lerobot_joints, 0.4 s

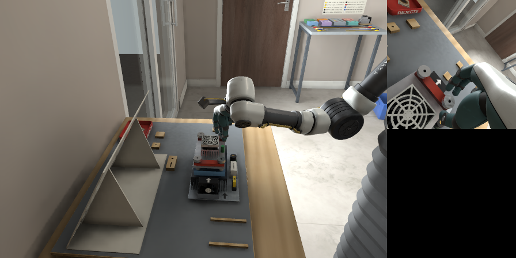R joints 24 9 82 -29 -101 78, 475 -396 953, 0 1 -100, 3 -100 -1, 35, tips 15 22 124, 24 72 125, 6 71 125, -10 40 63, -22 40 56. Torso joints 453. Base. Camera 728 378 1466, -17 -84 -52, -98 21 -2
{"j1.pos": 23.8, "j2.pos": 8.6, "j3.pos": 82.3, "j4.pos": -29.4, "j5.pos": -101.4, "j6.pos": 78.0, "grip.pos": 37, "thumb_x.pos": 15.0, "thumb_y.pos": 21.5, "thumb_z.pos": 123.9, "index_x.pos": 23.6, "index_y.pos": 71.7, "index_z.pos": 125.1, "middle_x.pos": 5.7, "middle_y.pos": 71.5, "middle_z.pos": 125.0, "ring_x.pos": -9.9, "ring_y.pos": 40.4, "ring_z.pos": 63.0, "little_x.pos": -21.8, "little_y.pos": 39.6, "little_z.pos": 56.3, "t1.pos": 453.4, "forward.pos": 0.0, "left.pos": 0.0, "turn_left.pos": 0.0}

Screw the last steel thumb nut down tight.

{"j1.pos": 24.4, "j2.pos": 8.7, "j3.pos": 83.2, "j4.pos": -29.5, "j5.pos": -102.6, "j6.pos": 77.2, "grip.pos": 36, "thumb_x.pos": 15.3, "thumb_y.pos": 21.8, "thumb_z.pos": 123.9, "index_x.pos": 23.6, "index_y.pos": 71.9, "index_z.pos": 125.1, "middle_x.pos": 6.6, "middle_y.pos": 71.5, "middle_z.pos": 125.0, "ring_x.pos": -9.9, "ring_y.pos": 41.0, "ring_z.pos": 65.3, "little_x.pos": -21.1, "little_y.pos": 39.0, "little_z.pos": 59.2, "t1.pos": 453.4, "forward.pos": 0.0, "left.pos": 0.0, "turn_left.pos": 0.0}
